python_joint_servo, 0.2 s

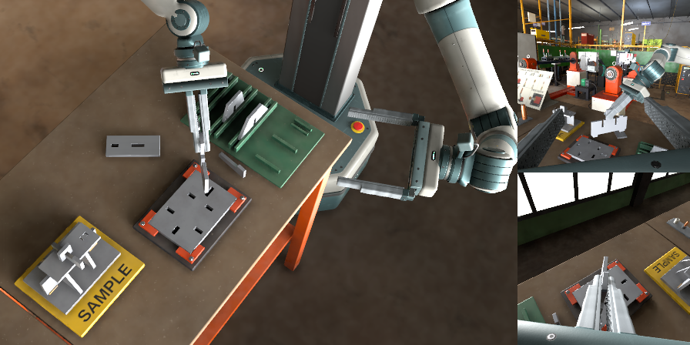R joints 103 23 -106 110 -126 44 63, 672 81 195, 53 52 -67, 70 -71 0, 8. L joints 28 51 12 102 -58 75 -32, 584 355 346, 39 -92 -7, -90 -40 19, 128. Torso joints 704. Camera 1288 521 1477, -43 -21 -88, -56 83 8
right.servo_j([1.793, 0.400, -1.851, 1.926, -2.200, 0.776, 1.107])
right.gripper.move(0.008)
left.servo_j([0.480, 0.884, 0.206, 1.776, -1.009, 1.307, -0.551])
left.gripper.move(0.128)
torso.move(0.704)

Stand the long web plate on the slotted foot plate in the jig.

right.servo_j([1.738, 0.312, -1.827, 1.894, -2.344, 0.986, 1.367])
right.gripper.move(0.000)
left.servo_j([0.477, 0.883, 0.208, 1.777, -1.009, 1.307, -0.553])
torso.move(0.705)
